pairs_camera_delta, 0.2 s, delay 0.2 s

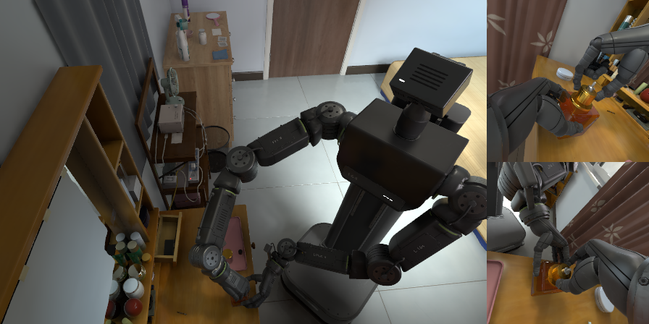R -15 401 928, 0 65 76, 89 34 -29, 14, tips 13 21 105, 13 58 106, 5 36 62, -8 34 55, -18 33 50. L 0 427 968, -90 36 23, -13 -74 66, 52, tips 13 -10 105, 18 -75 107, 4 -74 106, -10 -75 102, -23 -72 92. Base. Camera 1805, 0 -66 -75

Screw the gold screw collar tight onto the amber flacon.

R: position x=-2 y=+0 z=+1 rotation rx=+0.2 ry=+29.5 rz=+35.1 grip=-14 thumb thumb_x=+3 thumb_y=+27 thumb_z=-10 index index_x=+4 index_y=-26 index_z=-11 middle middle_x=+0 middle_y=+0 middle_z=-5 ring ring_x=+0 ring_y=+0 ring_z=-4 little little_x=+1 little_y=+0 little_z=-3 | L: position x=+0 y=+1 z=+1 rotation rx=+0.0 ry=+0.1 rz=-0.1 grip=-15 thumb thumb_x=-2 thumb_y=-42 thumb_z=-14 index index_x=+0 index_y=+12 index_z=+1 middle middle_x=+0 middle_y=+21 middle_z=-3 ring ring_x=+0 ring_y=+7 ring_z=+0 little little_x=-1 little_y=-1 little_z=+0 | base forward=+0 left=+0 turn_left=+0.0
